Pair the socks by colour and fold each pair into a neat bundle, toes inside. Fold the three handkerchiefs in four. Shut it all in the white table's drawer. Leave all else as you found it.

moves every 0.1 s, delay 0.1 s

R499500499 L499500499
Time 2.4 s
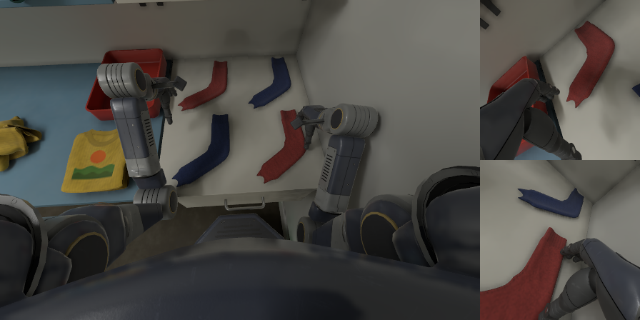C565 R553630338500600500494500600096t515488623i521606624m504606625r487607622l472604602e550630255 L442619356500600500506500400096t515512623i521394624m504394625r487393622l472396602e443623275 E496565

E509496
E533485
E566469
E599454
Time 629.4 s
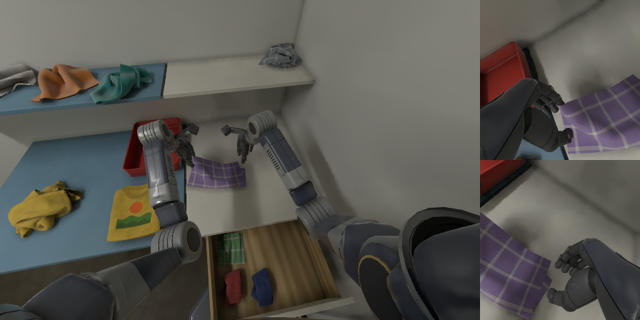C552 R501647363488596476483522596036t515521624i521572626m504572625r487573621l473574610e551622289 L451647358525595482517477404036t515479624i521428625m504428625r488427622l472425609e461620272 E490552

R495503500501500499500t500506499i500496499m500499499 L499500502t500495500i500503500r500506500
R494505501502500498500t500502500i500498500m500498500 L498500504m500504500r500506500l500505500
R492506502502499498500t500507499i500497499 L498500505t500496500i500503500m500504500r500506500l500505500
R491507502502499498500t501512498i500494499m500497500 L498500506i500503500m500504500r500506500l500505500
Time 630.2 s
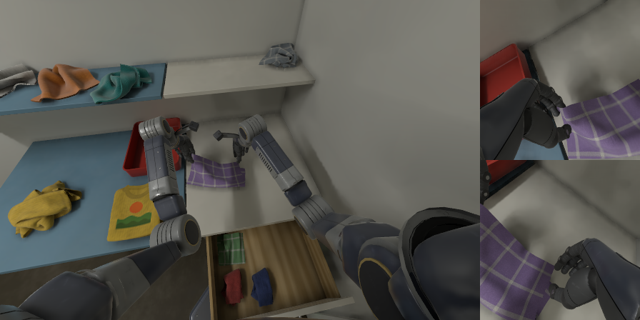C552 R497651365493598479483519597025t515529623i521568625m504570625r487571621l473574610e549622290 L450648362525595481517477404022t515472624i521433625m504436625r488439622l472435609e460617275 E490552

R494508500502500497500 L498502505t500496500i500503500m500504500r500506500l500505500
R495509500502500498500 L498503504t500496500i500503500m500504500r500506500l500505500
R495509499502499498500 L499504504t500496500i500503500m500504500r500506499l500505500
R496509499 L499505504t500496500i500503500m500505500r500506499l501505500
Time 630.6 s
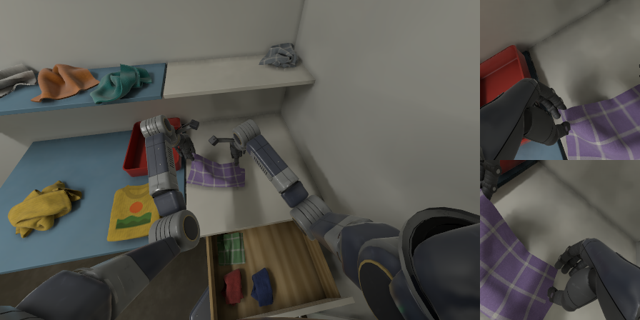C552 R494655366497598483483517597032t515523624i521570625m504570625r487571621l473574610e547622289 L449649365525595481517477404013t515467624i521437625m504441625r487447622l472442609e460615277 E490552

R496509499501500498500 L498507504t500496500i500503500m500505500l501505500
R496510499 L499509504t500496500i500504500m500505500r500502500l500505500
R497510499501500498500 L499510503t500496500m500505500l500504500
R498509499 L499511503t500496500i500504500m500505500
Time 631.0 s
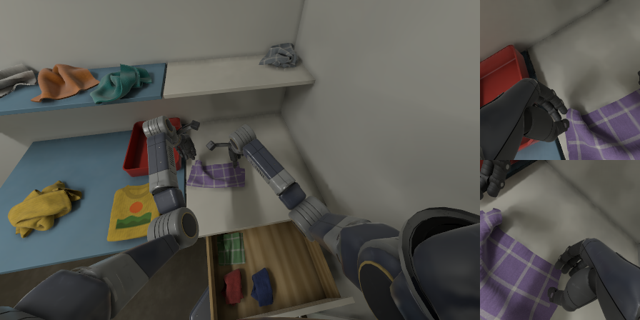C552 R492660366500599485482515597032t515523624i521570625m504570625r487571621l473574610e546623289 L449652368525595481517477404003t515462624i521441625m504447625r487453621l472449609e459615279 E490552

R497507499502500499500 L500511502t500496500i500504500m500501500r500496500l500497500
R498506499 L500508501i500504500
R499505499501500499500 L499506500i500504500
L499504499i500501500l500499500
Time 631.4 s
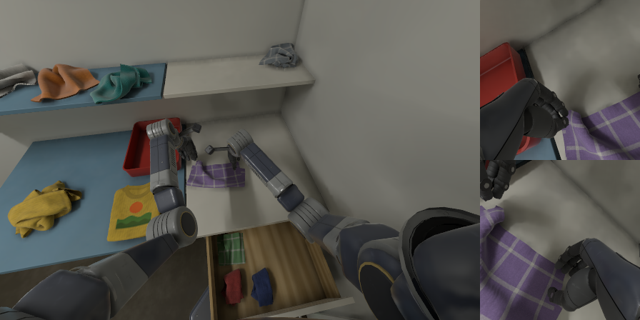C552 R492664366502599486483514598032t515523624i521570625m504570625r487571621l473574610e546623288 L449656370525595481517477404000t515458625i521446625m504450626r487451621l472448609e458614279 E490552

R499501498 Lt501489496i499505498m500503498
Lt503475488i499512494m500507496
Lt503471485i499514493m500508495
R500499499 Lt502481492i499510496m500505498
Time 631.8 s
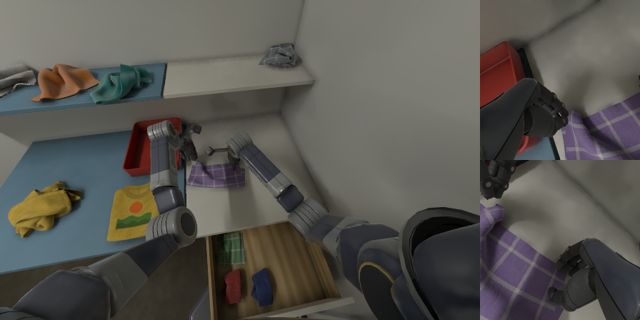C552 R492665366502599487483514598032t515523624i521570625m504570625r487571621l473574610e546623288 L449658370525595482517477404000t515456624i521447625m504450625r487449621l472447609e458615279 E490552

Lt501492497i498505498m501502499
R500500499 Lt500502501i499501500m501500501
R499501499 Lt500502500i500501500
R499503499
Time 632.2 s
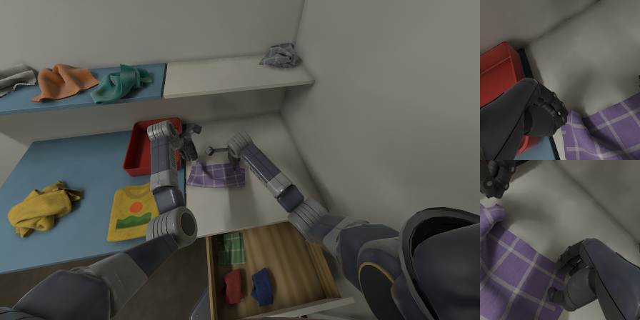C552 R492664366502599487483514598032t515523624i521570625m504570625r487571621l473574610e546623288 L449658370525595482517477404000t515453623i521445625m504451625r487449621l472447609e458615279 E490552

R499503498 Lm499500500
R500504498
R500504499
R500504499
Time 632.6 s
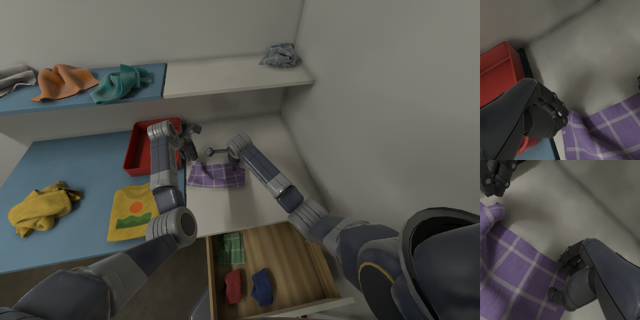C552 R492666366502599487483514598032t515523624i521570625m504570625r487571621l473574610e546623288 L449658370525595482517477404000t515456623i522445626m504451625r487449621l472447609e458615279 E490552

R499503499
R499502498 Lm501500499
Li499502499
L499500499t500498500
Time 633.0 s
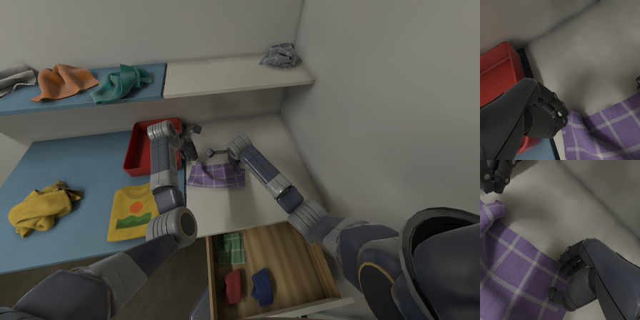C552 R492667366502599487483513598032t515523624i521570625m504570625r487571621l473574610e546624287 L449658370525595482517477404000t515456623i522445626m503451625r487449621l472447609e458615279 E490552

hold
hold
Lm500501500
hold
R500502499i500501501
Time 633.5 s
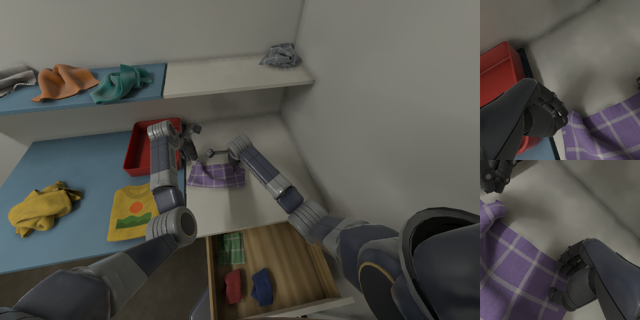C552 R492667366502599487483513598032t515523624i521570625m504570625r487571621l473574610e546624287 L449658370525595482517477404000t515455624i521445626m504450624r487449621l472447609e458615279 E490552

hold
Ri501501501
hold
R499502498
Ri500502500
hold
Ri500503500
hold
R501501499i500503501
R502502500
R504502502 Li500503499
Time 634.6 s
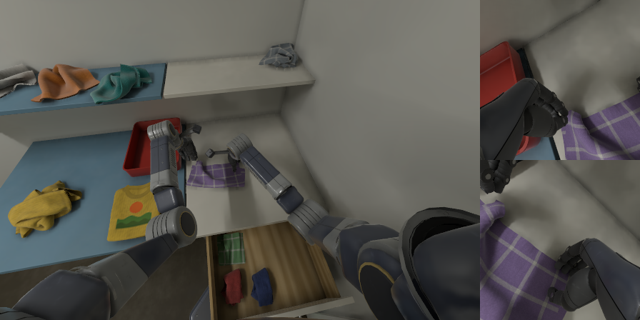C552 R492667367502599487483513598032t515523624i521570625m504570625r487571621l473574610e546624287 L449658370525595482517477404000t515455624i521445626m504450625r487449621l472447609e458615279 E490552

R506502504
R507502505i500504501
R508503505
R508503505
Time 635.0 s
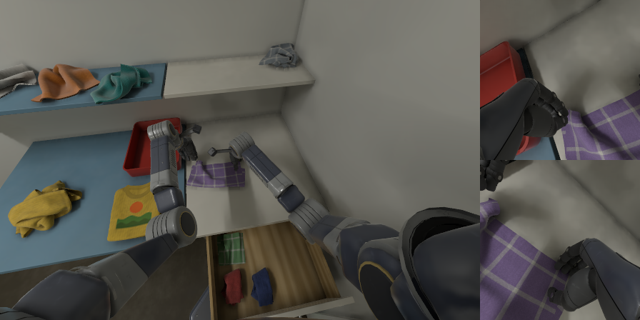C552 R494667369502599487482513598032t515523624i521569625m504570625r487571621l473574610e547623288 L449658370525595482517477404000t515455624i521445625m504450625r487449621l472447609e458615279 E490552

R508503505
R508503505
R508503505499500499500i500505500
R508502505
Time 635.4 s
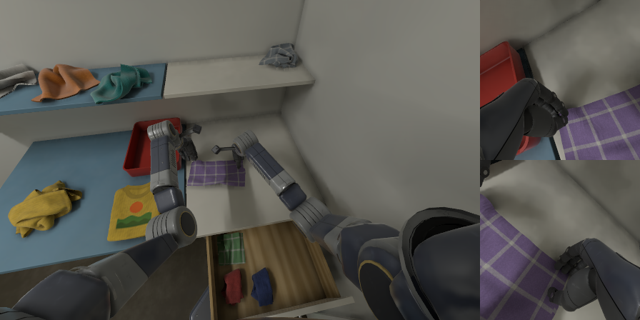C552 R497667371502599487482513598032t515523624i521569625m504570625r487571621l473574610e547623289 L449658370525595482517477404000t515455624i521445625m504450625r487449621l472447609e458615279 E490552

R508502504i500506500
R507502504i500505501
R505502503
R504502501
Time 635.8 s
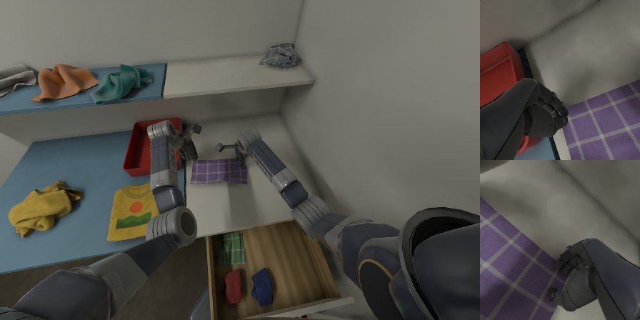C552 R500667374502599487482513597033t515523624i521571625m504570625r487571621l473574610e548622290 L449658370525595482517477404000t515455624i521445625m504450625r487449621l472447609e458615279 E490552

R502503500
hold
hold
L500500499501500501500
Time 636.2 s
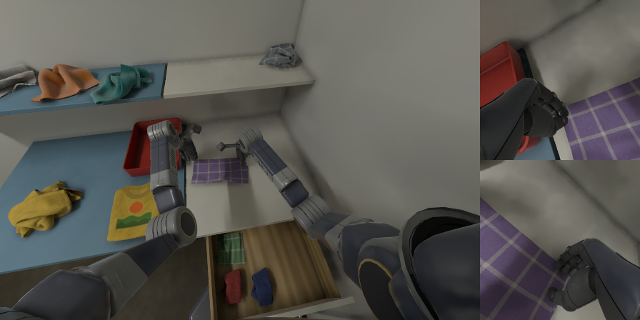C552 R501667374502599487482513597033t515523624i521571625m504570625r487571621l473574610e548622290 L449658370525595482517477404000t515455624i521445625m504450625r487449621l472447609e458615279 E490552

L501501498502501501500t499504500i500498500m500495501r500495501l500495501
L502503498502502501500t499514501i500491500m500488501r500488501l499489501
L502504498502503502500t499520500i500486500m500483501r500485500l500482500
Ri499504501 L502505498502503502500t500517500i500487500m500487499
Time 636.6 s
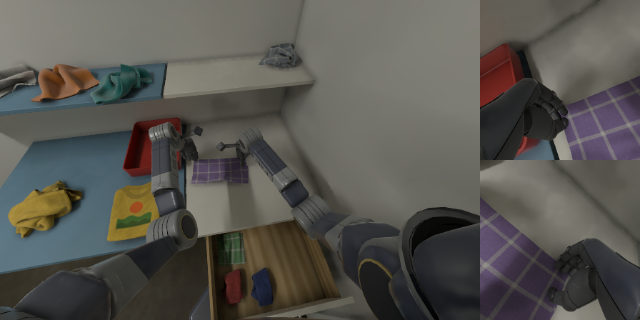C552 R501667374502599487482513598033t515523624i521571625m504570625r487571621l473574610e548622290 L450658370522596484515480403006t515463624i521440625m504443626r487442622l472440610e458616278 E490552

L502506498502503502500m500490500r500491499l500491499
L502507498503503502500m500495500r500494500l501496499
Ri500503501 L502507499503503502500
L501508499502502502500
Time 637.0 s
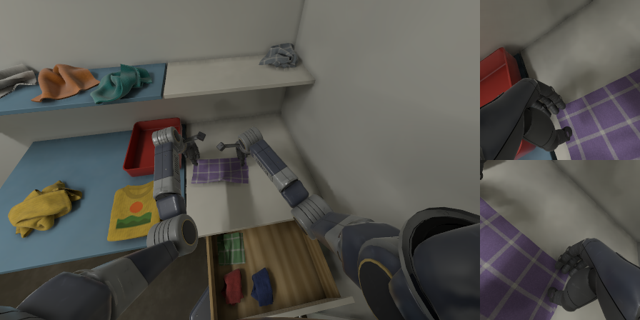C552 R501667374502599487482513598033t515523624i520571625m504570625r487571621l473574610e548622290 L451661370518597486511484402031t515476624i521430625m504431625r487430622l472428609e459618276 E490552

L501509499501501502500
L500509499501501502500
R501503498 L500509499
L500508499500501501500
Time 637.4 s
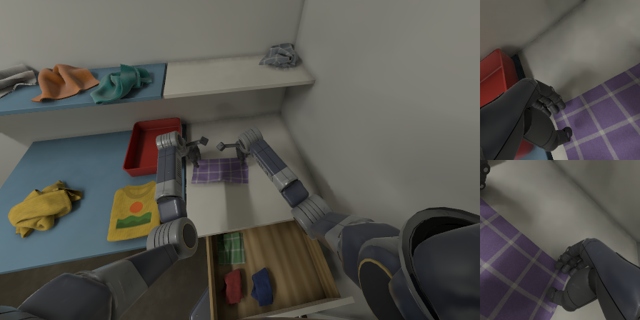C552 R501667375502599487482513598032t515523624i521570626m504570625r487571621l473574610e548622290 L451665370515598487510486401031t515476624i521430625m504430625r487429622l473427609e459619274 E490552

L499506498
L499503498
hold
hold
Ri501503501
